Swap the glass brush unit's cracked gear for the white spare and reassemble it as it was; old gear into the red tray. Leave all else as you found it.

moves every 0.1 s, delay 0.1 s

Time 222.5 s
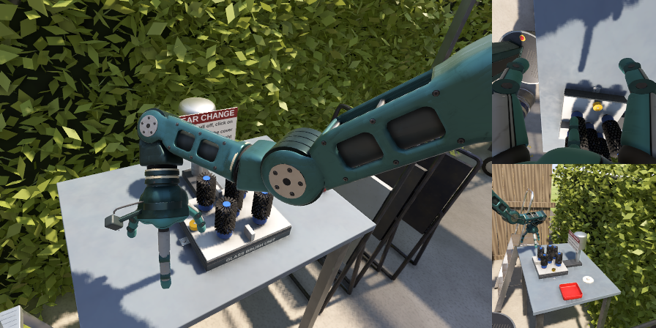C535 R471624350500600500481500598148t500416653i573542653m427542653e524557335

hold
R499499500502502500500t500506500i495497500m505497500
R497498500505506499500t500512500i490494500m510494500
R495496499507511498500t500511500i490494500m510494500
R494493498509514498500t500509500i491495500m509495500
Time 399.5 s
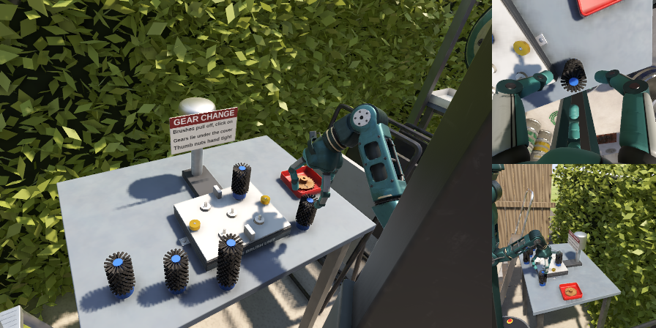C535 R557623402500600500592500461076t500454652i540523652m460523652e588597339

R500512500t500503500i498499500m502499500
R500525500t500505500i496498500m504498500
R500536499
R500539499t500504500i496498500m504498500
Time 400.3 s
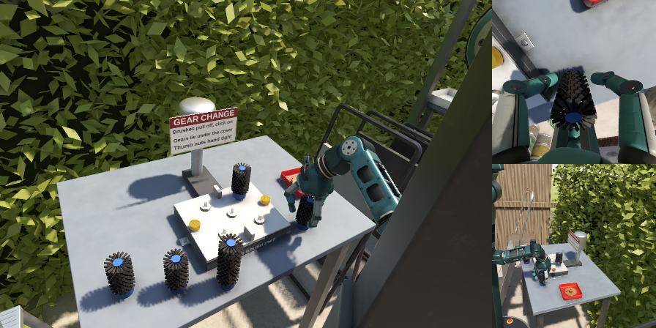C535 R557644401500600499592500461061t500462652i534519652m466519652e590596332

Rt500504500i497498500m504498500
Rt500504500i497498500m504498500
Rt500504500i497498500m504498500
Rt500504500i497498500m504498500
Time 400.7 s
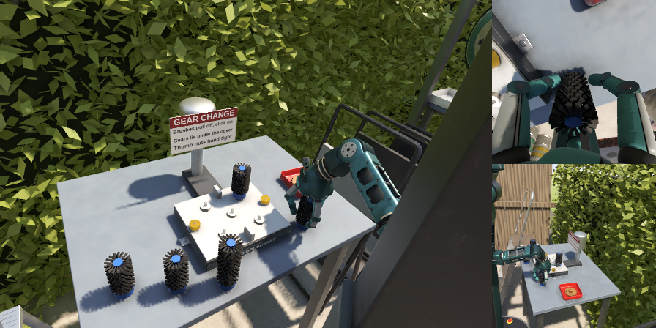C535 R557644402500600500592500460051t500467652i530517652m471517652e590596332

Rt500501500i497498500m504498500
R500498500t500499500i497498500m499500500
R500490500t500505499i494497499m507496498
R500483500t500519493i478487490m523487489
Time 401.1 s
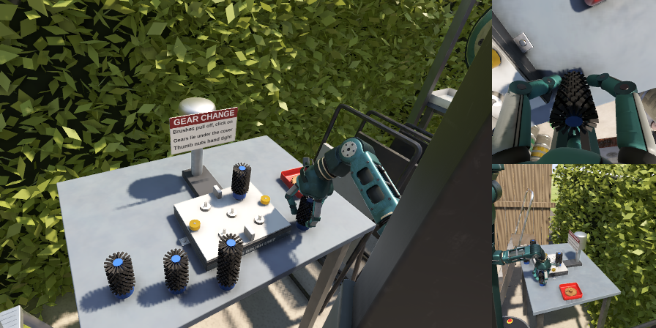C535 R557644401500600500592500461048t500468652i528516652m472516653e590596332

R499486500t500531485i466480478m536479477
R500494500t500533482i462478473m539477472
Rm538478474
Rt500532483
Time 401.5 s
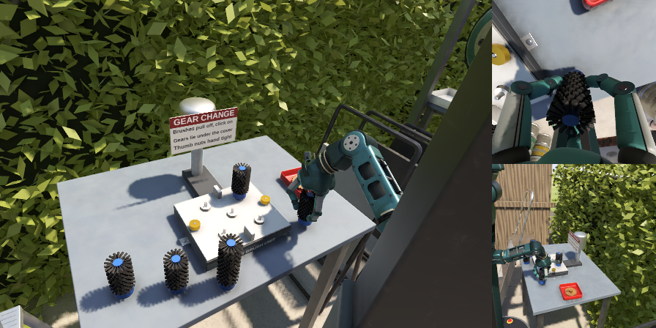C535 R557639401500600500592500460042t500471651i526515651m475515651e590596333

R499498500
R494487499500499500500
R487476496
R472475492501498502500
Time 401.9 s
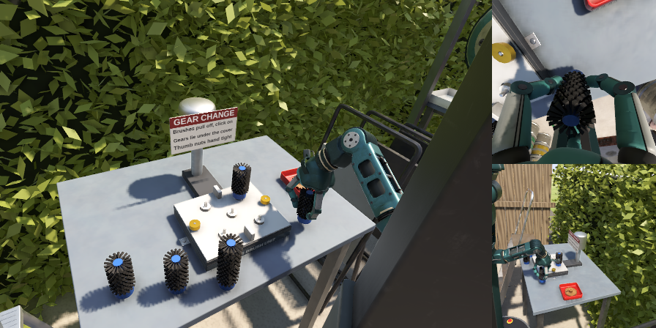C535 R555636401500600500592500461042t500471651i526515651m475515651e590597333

R457479488501497503500
R450482485501496503500
R449484485500496503500
R453489487500496503500
